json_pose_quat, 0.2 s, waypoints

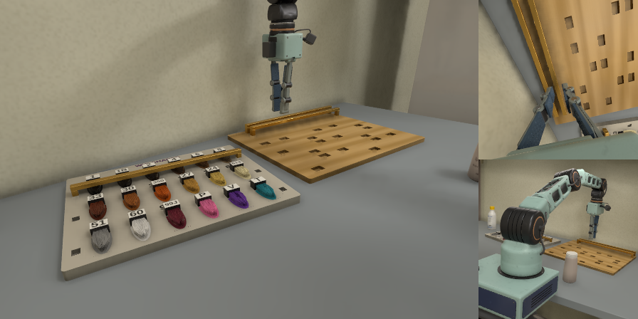R 718 4 83, 0 0 -100, -99 13 0, 22. Base. Camera 147 593 275, 73 -56 -40, -62 -78 -4
{"arm": {"position": [0.718, 0.004, 0.083], "rotation": [0.001, -0.661, 0.750, 0.000], "gripper": 0.022}, "base": [0.000, 0.000, 0.000]}

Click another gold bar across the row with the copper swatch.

{"arm": {"position": [0.717, -0.005, 0.081], "gripper": 0.017}, "base": [0.000, -0.001, 0.000]}
